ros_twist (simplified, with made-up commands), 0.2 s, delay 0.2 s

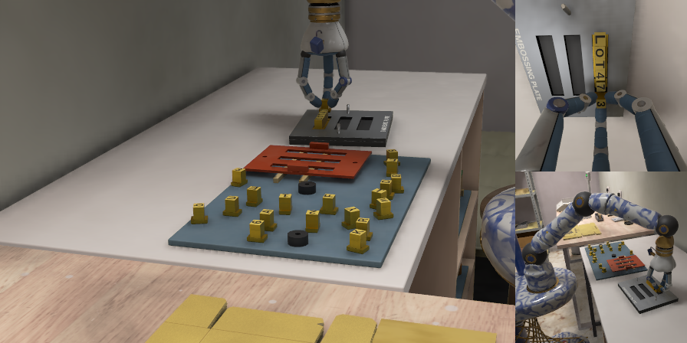R 550 -285 50, -1 3 -100, 91 -41 -2, 13, tips 0 -15 146, 13 7 146, -12 6 145. Base. Camera 165 1185 395, 32 -90 -31, -94 -33 -3

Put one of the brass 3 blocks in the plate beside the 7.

twist: {linear: {x: 0.001, y: 0.007, z: -0.035}, angular: {x: 0.00, y: 0.00, z: 0.00}}
gripper: {position: 0.000}
thumb: {thumb_x: 0.000, thumb_y: 0.000, thumb_z: 0.000}
index: {index_x: 0.000, index_y: 0.000, index_z: 0.000}
middle: {middle_x: 0.000, middle_y: 0.000, middle_z: 0.000}
cmd_vel: {linear: {x: 0.000, y: 0.000}, angular: {z: 0.00}}
